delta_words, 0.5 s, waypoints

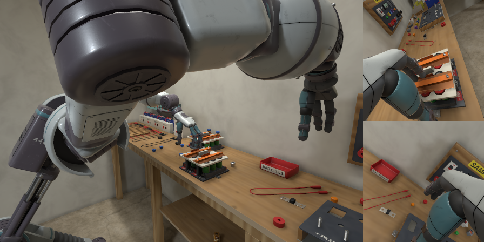R 376 152 551, 0 100 0, 78 0 62, 119, tips 21 -14 152, 30 130 154, 6 130 155. L 26 333 1026, 6 100 -4, -82 7 57, 95, tips 21 0 155, 33 -113 155, 9 -116 155. Base. Camera 464, -1 20 98, 100 3 0

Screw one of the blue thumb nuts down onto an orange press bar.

R right 0 tipaway 0m500500500 L left 26 down 29 away 80 tipaway 1 ccw 23 tipleft 2 close 31t500488498i500522500m500521500 B500500500
